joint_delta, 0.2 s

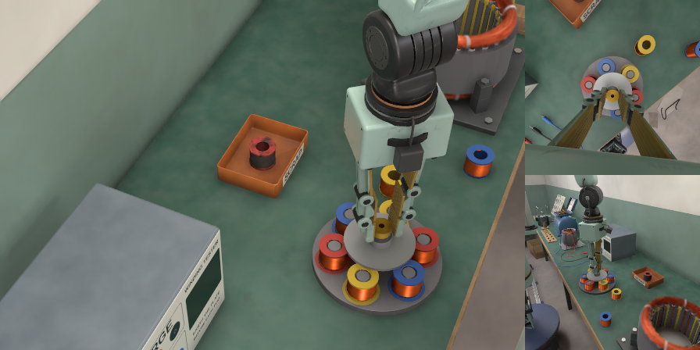R joints -48 40 128 -1 12 -168, 424 441 98, 0 0 -100, 60 -80 0, 30. Torso joints 146. Camera -368 262 1066, 61 29 -74, 42 -91 -1

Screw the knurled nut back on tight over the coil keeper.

R500500500501500604490
